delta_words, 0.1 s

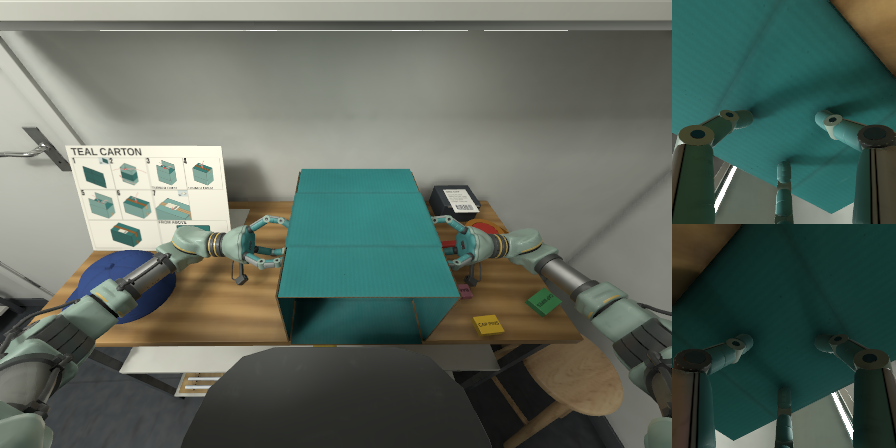R 219 453 378, -100 -1 0, 1 -93 -37, 82, tips 0 -48 147, 41 24 147, -44 26 146. L -119 454 381, 100 1 0, -1 93 37, 79, tips 0 48 146, 41 -24 147, -41 -24 146. Base. Head 0 45. Camera 1376, 0 71 71, 100 0 0

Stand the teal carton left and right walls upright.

R left 5 down 1 tipaway 0 close 1t500500500i500500500m501499500 L right 3 tipaway 0 open 1t500500500i500500500m500500500 B500500500 E500500
